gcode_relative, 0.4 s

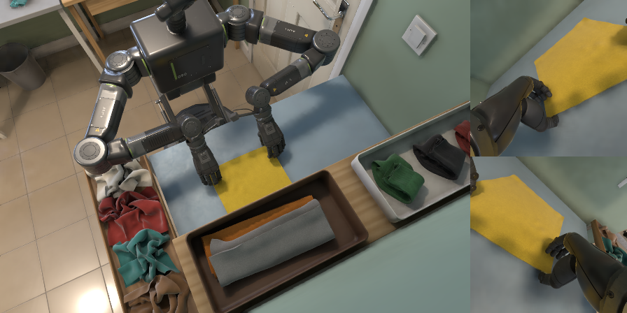R 458 -96 17, 7 0 -100, 100 -1 7, 45, tips 14 17 124, 21 77 125, 4 77 125, -13 78 122, -28 80 110. L 468 128 17, 7 0 -100, -100 1 -7, 44, tips 14 -17 124, 21 -76 126, 4 -77 125, -13 -77 122, -28 -79 109. Base. Camera 844 -173 1043, -36 16 -92, 46 89 -3

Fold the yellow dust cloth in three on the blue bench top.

T1 G91 G1 X3.6 Y-0.5 Z0.0 A0.0 B0.0 C0.0 S32.5
T1 M100 (thumb) 0.0 5.9 -0.1
T1 M100 (index) 0.0 -8.5 0.0
T1 M100 (middle) 0.0 -8.5 0.0
T1 M100 (ring) 0.0 -9.6 0.0
T1 M100 (little) -0.1 -6.4 0.0
T2 G91 G1 X3.7 Y0.5 Z-0.7 A0.0 B0.0 C0.0 S30.5
T2 M100 (thumb) -0.3 -6.6 -0.2
T2 M100 (index) 0.0 11.0 -0.9
T2 M100 (middle) 0.0 8.3 -0.4
T2 M100 (ring) 0.0 10.4 0.0
T2 M100 (little) -0.2 10.6 0.0
